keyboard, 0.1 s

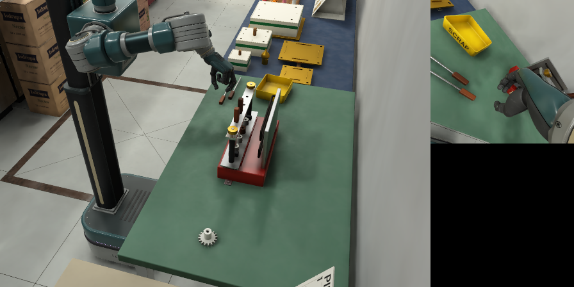R 31 816 1293, -3 99 -16, 96 -1 -27, 29, tips 15 25 124, 24 68 125, 6 68 126, -10 40 64, -21 39 58. Base. Camera 918, 0 65 76, 100 -1 0

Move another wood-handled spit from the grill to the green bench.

> d1 r18 s17 k6 j2 x1
